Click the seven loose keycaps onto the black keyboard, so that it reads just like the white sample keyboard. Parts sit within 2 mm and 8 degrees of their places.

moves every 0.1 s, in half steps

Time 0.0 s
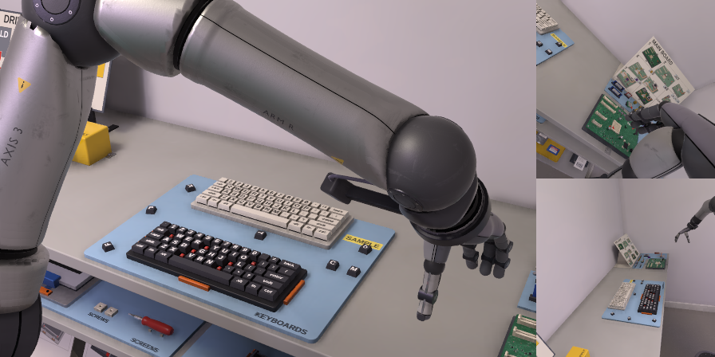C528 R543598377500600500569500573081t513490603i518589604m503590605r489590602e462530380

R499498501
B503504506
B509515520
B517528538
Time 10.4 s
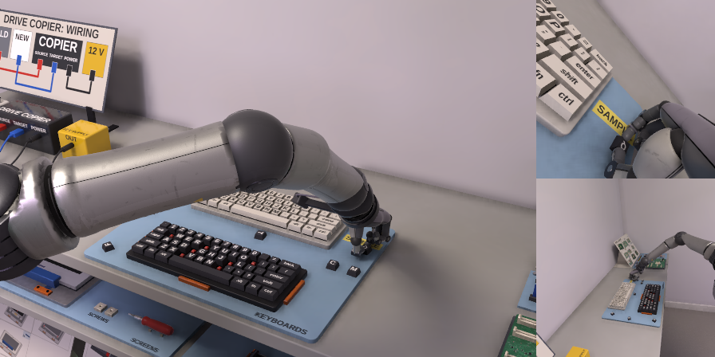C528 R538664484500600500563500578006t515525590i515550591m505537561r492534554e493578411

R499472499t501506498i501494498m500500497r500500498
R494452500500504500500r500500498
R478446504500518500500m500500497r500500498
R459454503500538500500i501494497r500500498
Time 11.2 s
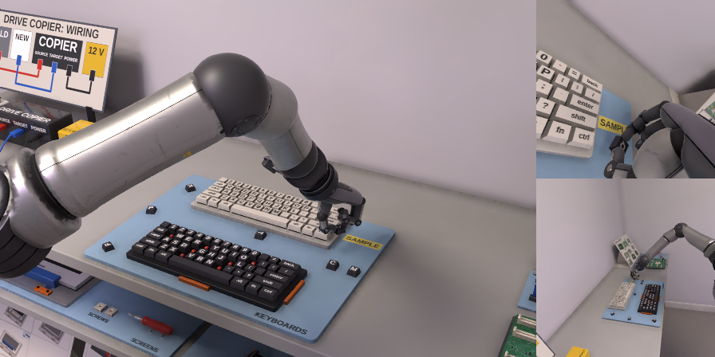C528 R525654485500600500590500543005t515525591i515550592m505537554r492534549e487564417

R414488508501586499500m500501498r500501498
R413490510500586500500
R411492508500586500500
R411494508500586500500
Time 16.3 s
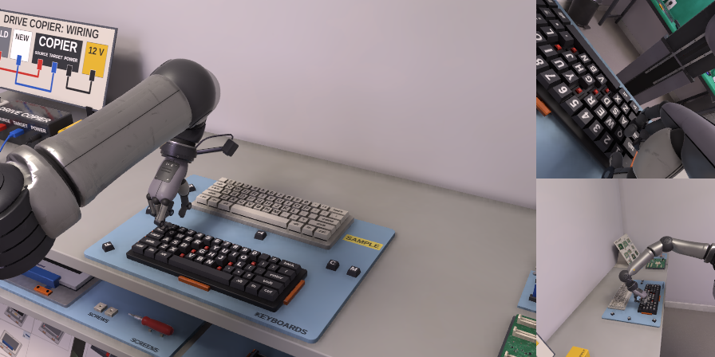C528 R454656496504600508450509414014t514521591i514558592m505536562r492534555e469576450

R499510499
R497520500
R497528500
R497528500
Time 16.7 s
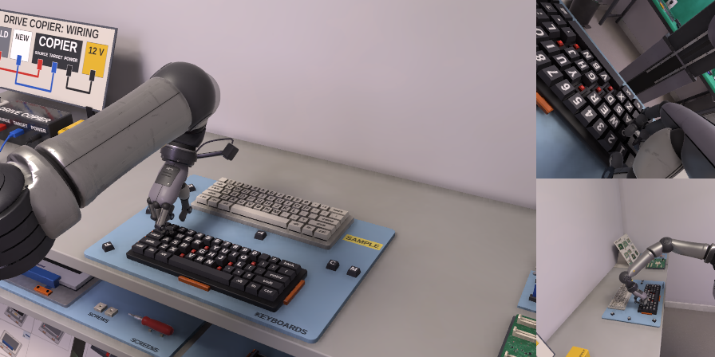C528 R454658496504600508450509414014t514521591i514558591m505536562r492534555e469578450

hold
R500518500
hold
Ri499502504
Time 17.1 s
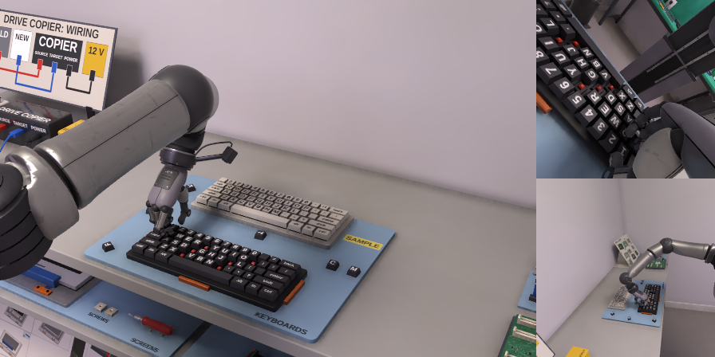C528 R454659496504600508450509414013t514521591i515556589m505536562r492534555e469579451

Ri499503504
Ri499504505
R503502503
R503480503i499505506
R489464501500506500500
R463456493496518502500i499504503
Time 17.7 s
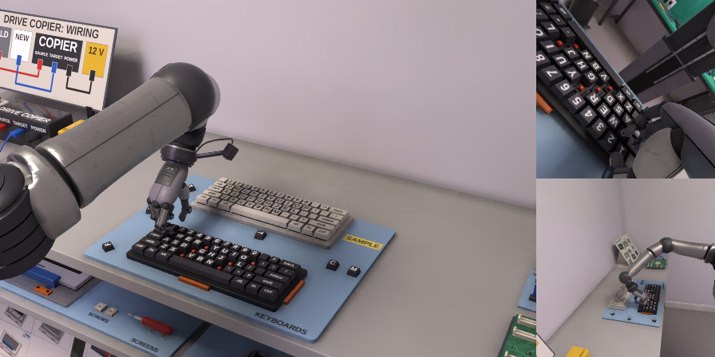C528 R454657496504600508449509414015t514521591i514560594m505536562r492534555e469577450

R433460485493532505500i500500499e511482485
R406472479492546506500i500498497e519496482
R390488476492554509500e527512479
R383500474492558509500i500498498e527524482
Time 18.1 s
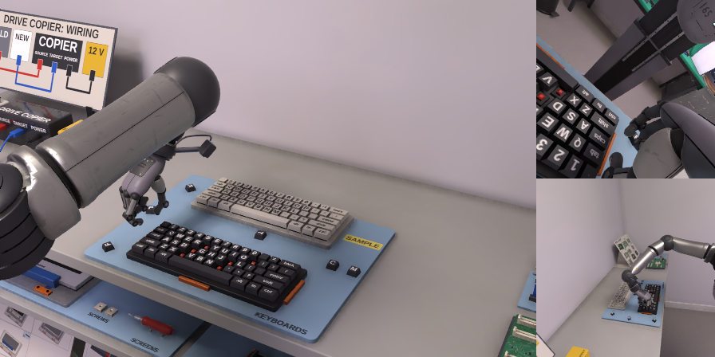C528 R441652493503600503431504427015t514520591i514559592m505536562r492534555e472575448

R393510475493552507500e522522485
R416518480495542506500
R443518486499528504500
hold
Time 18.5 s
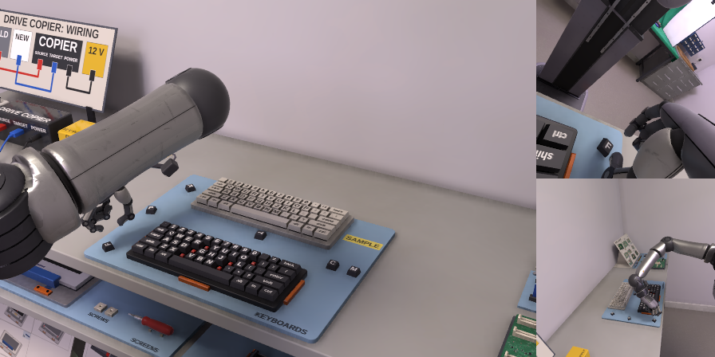C528 R426655489500600500415500447014t514520591i514558591m505536562r492534555e474578446

hold
R496502499
hold
hold
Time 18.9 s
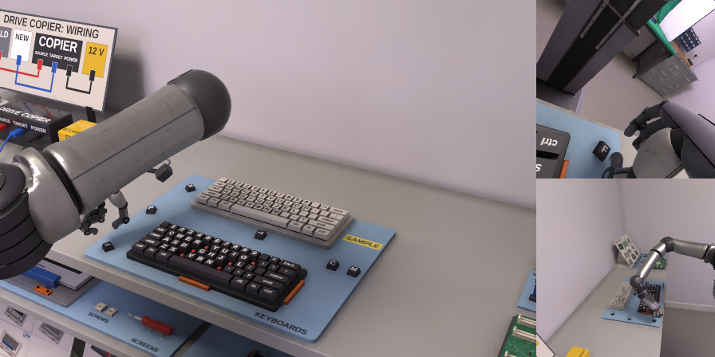C528 R425655489499600500414499449014t514520591i514558591m505536562r492534555e474579446

hold
hold
R496528499500496500500
R496552499500492500500
R496556499
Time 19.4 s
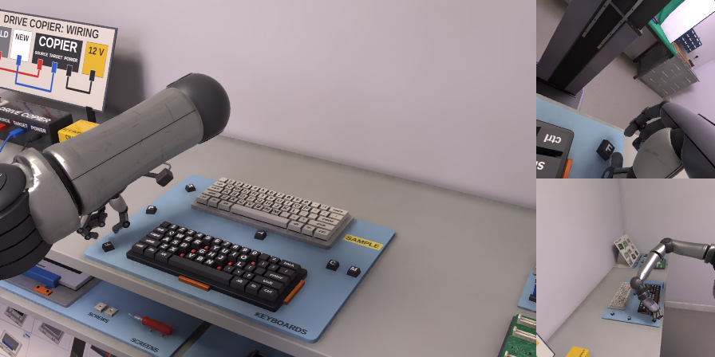C528 R424659489499600500415499448014t514520591i514558591m505536562r492534555e474581447

R497538500
R499518499
hold
hold
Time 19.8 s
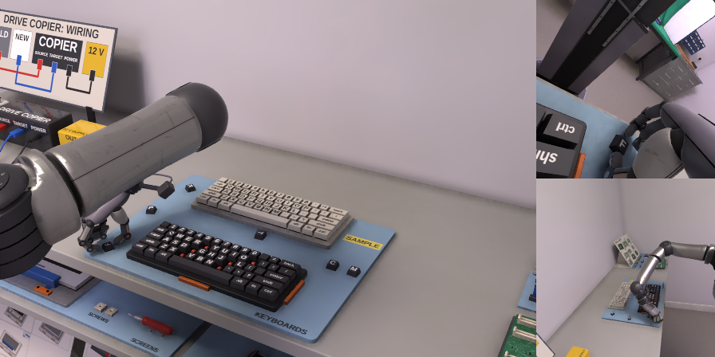C528 R424664489499600500416499446014t514520591i514558591m505536562r492534555e473584448

hold
Rt500504500i500496500
Ri500495500
Rt500504500
Rt500503500i500495500
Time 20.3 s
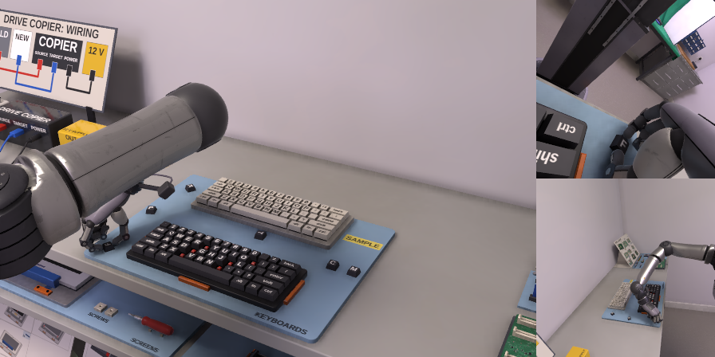C528 R424664489499600500416499446009t514524591i515554592m505536562r492534555e473584448

Ri500495500
Rt500502500i500495500
Rt500502500
Rt500500499i500498499
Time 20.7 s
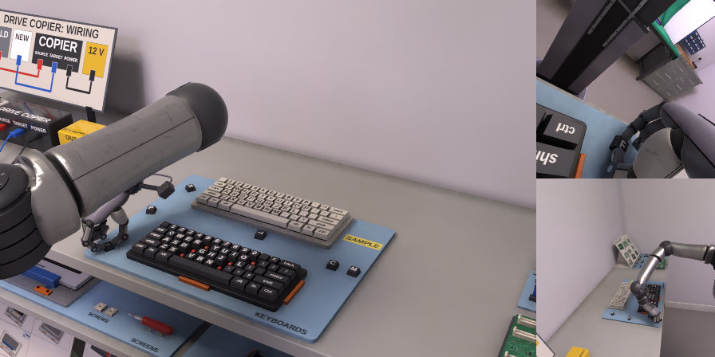C528 R424664489499600500416499446005t514525591i515550592m505536562r492534555e473584448

Rt501503497i501496497m500500498r500500498
Rt501504497i501495497m500500497
R499496499r500500497
R499474499t500506498i501494497m500500497
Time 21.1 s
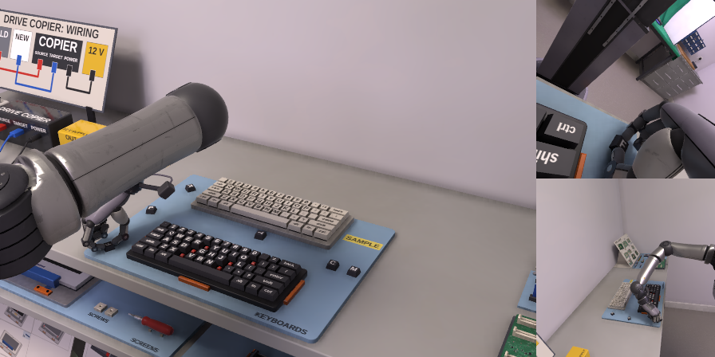C528 R424664489499600500416499446006t515525590i515550592m505536560r492534553e473584448

R499452499500496500500m500500497r500500498
R504446498500480500500r500500498
R513456495500462500500m500500497r500500498
R521470495500440500500
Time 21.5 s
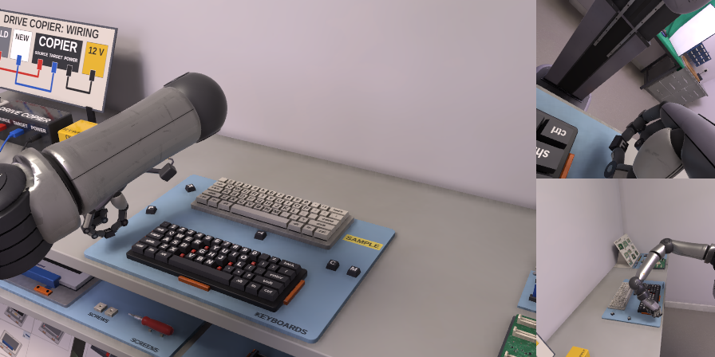C528 R426656489499600500423499436006t515525591i515550592m505536556r492534551e473580447

R528478493499424499500m500500497r500500498
R531484493499416499500
R532488491499412499500
R532490491500412500500m500501499r500501498
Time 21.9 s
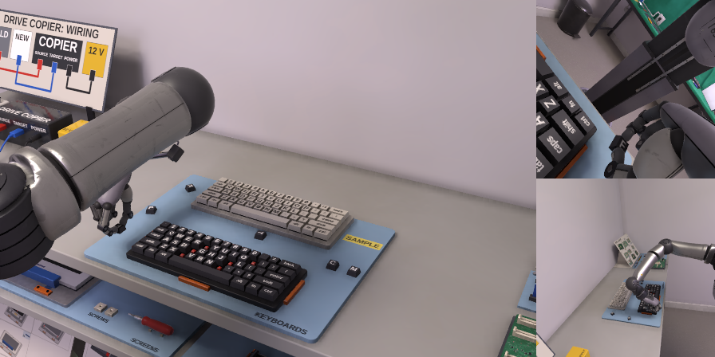C528 R431654487499600500462499408006t515525591i515550592m505536554r492534549e469579451

R532492491500412500500
R532492491501412499500
R532494491501412499500
R532494491500412497500r500501499
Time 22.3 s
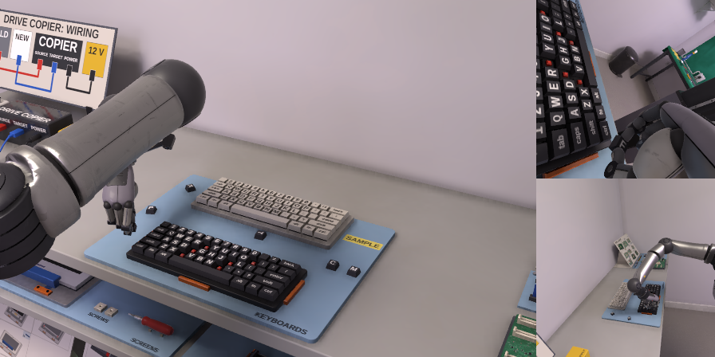C528 R437653486499600500512500401006t515525591i515550592m505537553r492535547e466577453

R532496491499410499500
R532496491499410499500
R532496491500412500500
R532496491500412500500
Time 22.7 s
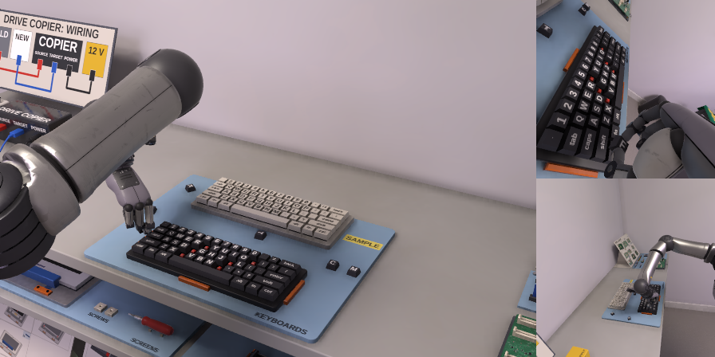C528 R443652485500600499559500419006t515525591i515550592m505537553r492536547e465574452

R532498491500412500500
R532498491501412499500
R533498490501412499500
R532498491500412500500
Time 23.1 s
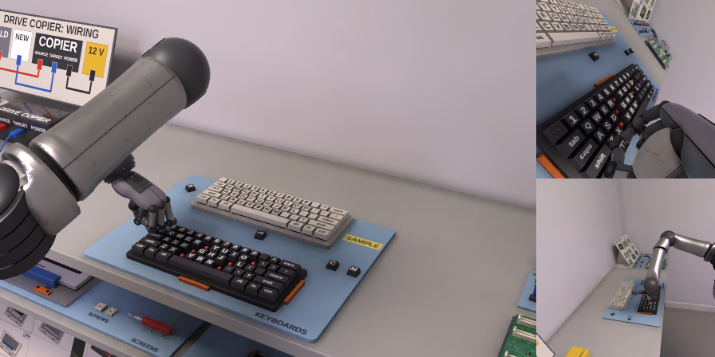C528 R448652484500600500591500459006t515525591i515550592m505537553r492536547e468569448

R532498491499412499500
R532500491500412500500
R531500490500412500500
R531500490500412500500
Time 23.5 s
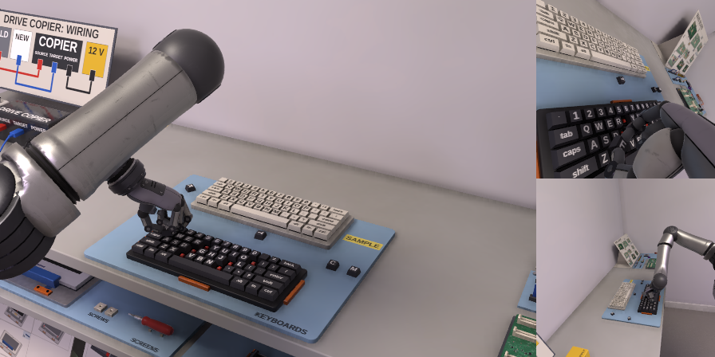C528 R454652482500600500600500508006t514525591i515550592m505537553r492536547e473564441

R531500490501412499500
R532502491501412499500
R532504491500412500500
R532506491500412500500e547498407
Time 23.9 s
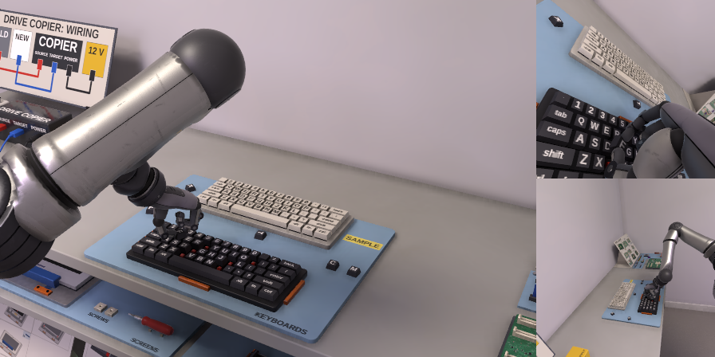C528 R460653481500600500583500556006t514525591i515550591m505537553r492536547e480561429

R531508490500414500500e544504404
R525510490500426500500e536508419
R518510492501444499500
R508508497501466499500
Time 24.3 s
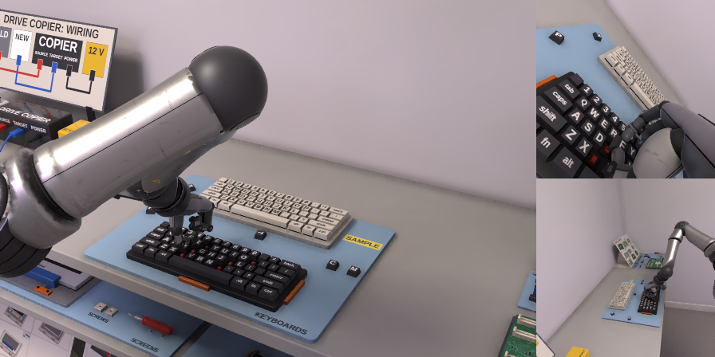C528 R464655480500600500554500584006t514525591i515550591m505537553r492536547e487561415

R503504500
hold
hold
hold
R499506501
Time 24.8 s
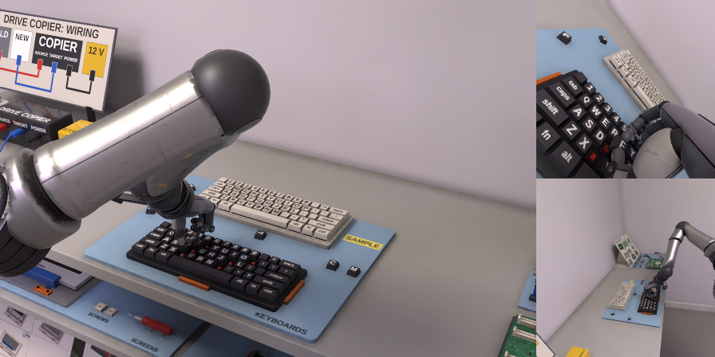C528 R465655480501600501550499586006t514525591i515550591m505537553r492536547e487562414

R497514503
R497520503
R497520503
hold
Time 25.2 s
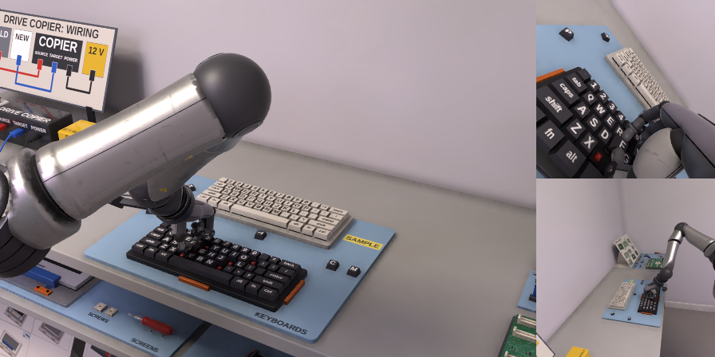C528 R465658480501600500551499586006t514525591i515550591m505537553r492536547e488564415

hold
hold
hold
R499498501499500501500t501505498i501496499
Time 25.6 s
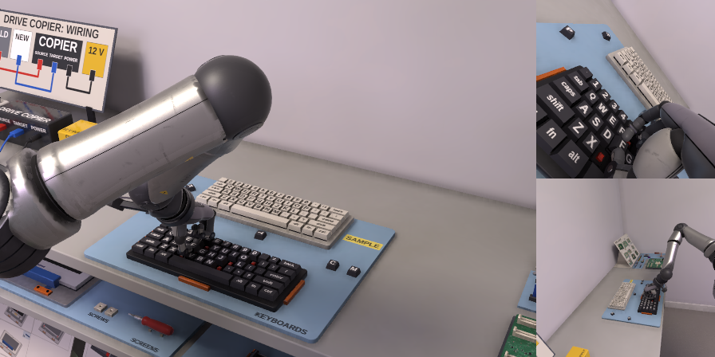C528 R465659480501600501551499586006t514525591i515550591m505537553r492536547e488564416

Rt500502499i500499499
R500498500496500502500t500499500i500501500
R497498500496500502500t500497500i500502500
R497496500496500502500t500496501i500504500
